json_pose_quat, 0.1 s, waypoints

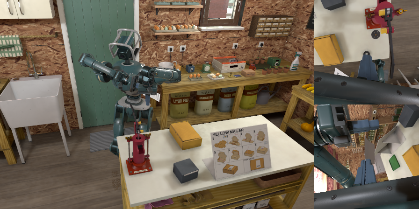R 393 288 460, 20 96 -18, 6 -20 -98, 0. L 487 347 413, 0 0 -100, 26 -97 0, 0. Base. Camera 1607 758 1090, -83 -26 -50, -31 95 3
{"right": {"position": [0.393, 0.288, 0.460], "rotation": [0.633, -0.767, 0.040, -0.097], "gripper": 0.000}, "left": {"position": [0.487, 0.347, 0.413], "rotation": [0.001, -0.991, -0.131, 0.001], "gripper": 0.000}, "base": [0.000, 0.000, 0.000]}

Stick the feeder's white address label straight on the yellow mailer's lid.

{"right": {"position": [0.392, 0.287, 0.461], "rotation": [0.634, -0.766, 0.041, -0.098]}, "left": {"position": [0.486, 0.347, 0.414], "rotation": [0.003, -0.991, -0.136, 0.002]}, "base": [-0.012, 0.048, 0.106]}
